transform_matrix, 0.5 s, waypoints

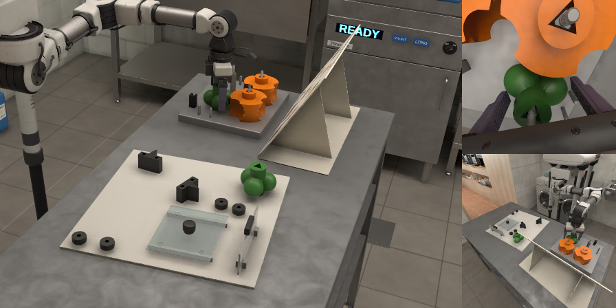R 626 373 943, 0 -1 -100, 50 -87 1, 93. Base. Camera 1216 -1181 1760, -28 81 -52, 93 36 5
matrix: 0.866 0.500 -0.001 0.626 0.500 -0.866 -0.010 0.373 -0.006 0.009 -1.000 0.943; gripper: 0.093
base: 0.000 0.000 0.000

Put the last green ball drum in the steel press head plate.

matrix: 0.878 0.479 0.001 0.639 0.479 -0.878 -0.010 0.356 -0.004 0.010 -1.000 1.047
